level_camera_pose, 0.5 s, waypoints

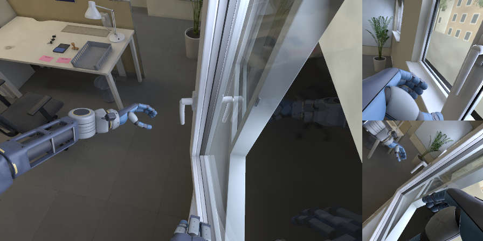R 1 339 -5, 0 100 0, 20 0 98, 81, tips 13 -10 103, 18 89 104, 3 90 105, -11 90 102. L -103 558 403, 86 47 -17, -19 0 -98, 44, tips 12 -11 104, 18 -67 105, 3 -68 105, -10 -68 102. Camera 1961, 0 81 58, 100 -1 0
R500585249500600500520500598081t500500500i500500500m500500500r500500500 L474640351586547483481500402044t500500500i500500500m500500500r500500500

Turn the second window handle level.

L491645356598487482482500402044
